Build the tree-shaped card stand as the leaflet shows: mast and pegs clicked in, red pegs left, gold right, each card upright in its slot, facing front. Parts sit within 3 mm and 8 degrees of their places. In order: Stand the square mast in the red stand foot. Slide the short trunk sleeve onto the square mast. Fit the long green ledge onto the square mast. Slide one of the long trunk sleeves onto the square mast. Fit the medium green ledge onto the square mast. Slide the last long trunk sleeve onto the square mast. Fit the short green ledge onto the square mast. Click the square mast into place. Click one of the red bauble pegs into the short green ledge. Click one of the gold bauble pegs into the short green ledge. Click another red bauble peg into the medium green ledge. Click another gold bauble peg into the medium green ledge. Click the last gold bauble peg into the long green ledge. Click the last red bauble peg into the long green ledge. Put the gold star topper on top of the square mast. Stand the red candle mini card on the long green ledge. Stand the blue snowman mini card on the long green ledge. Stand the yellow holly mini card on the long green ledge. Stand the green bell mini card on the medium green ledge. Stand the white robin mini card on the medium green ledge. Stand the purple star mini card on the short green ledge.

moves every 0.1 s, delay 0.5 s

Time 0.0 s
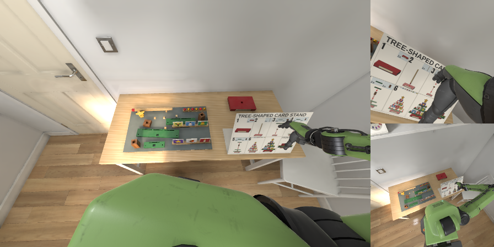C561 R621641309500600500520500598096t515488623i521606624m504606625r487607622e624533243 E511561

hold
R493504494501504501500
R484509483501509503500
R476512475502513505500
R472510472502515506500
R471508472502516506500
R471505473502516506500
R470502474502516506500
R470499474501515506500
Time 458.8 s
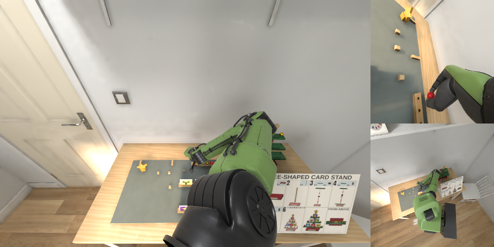C539 R512674368530592525430504571008t515531624i515562626m507544565r490542557e567575330 E440539

hold
hold
R499499500500500500500
hold
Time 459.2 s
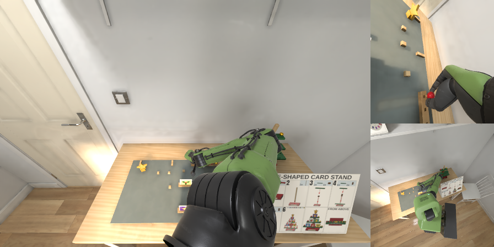C539 R512679368529592526428504569008t515531624i515562626m507544565r490542557e570585323 E440539

hold
R500500500502504499500
R499499501503508497500
hold
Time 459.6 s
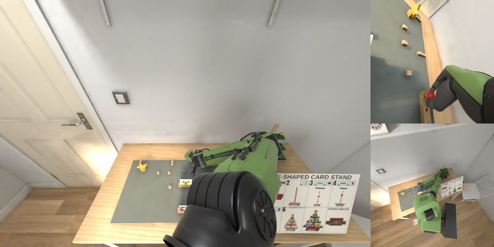C539 R512679368529592526427504569008t515531624i515562626m507544565r490542557e571586322 E440539

R499499500501502499500
hold
hold
hold
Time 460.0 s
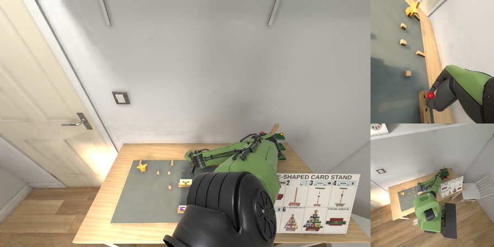C539 R512679368533591526432503573008t515531624i515562626m507544565r490542557e570590320 E440539

R501502500500501501500
R501504501499502503500
R501504501
R500503500
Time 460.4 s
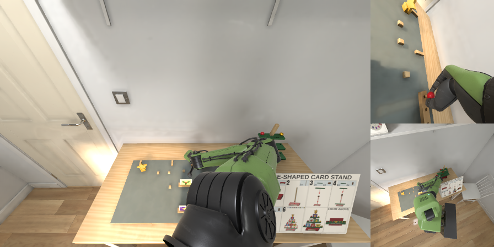C539 R512679368534590527433503574008t515531624i515562626m507544565r490542557e570591319 E440539

hold
hold
Rt502508498
hold
hold
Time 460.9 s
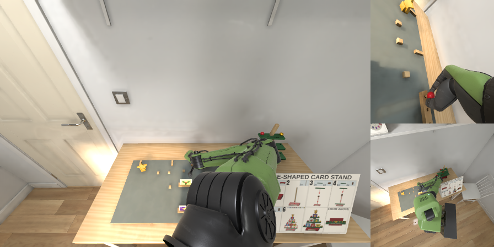C539 R512680369532591525434502575008t515531624i515562626m507544565r490542557e570593318 E440539

R500501500500499500500
R500503500
hold
hold
